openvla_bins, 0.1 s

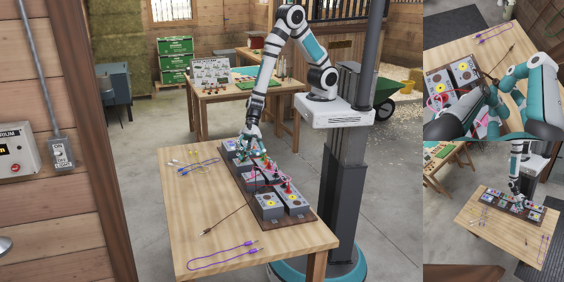R 152 72 1390, -19 94 -27, -43 16 89, 27, tips 0 28 99, 26 -8 108, 16 13 149, -9 12 147, -25 -9 108. Base. Camera 891, -5 -91 -42

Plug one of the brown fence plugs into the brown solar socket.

139 131 120 119 126 118 20 128 128 128 128 128 128 128 128 128 128 128 128 128 128 128 128 128 128
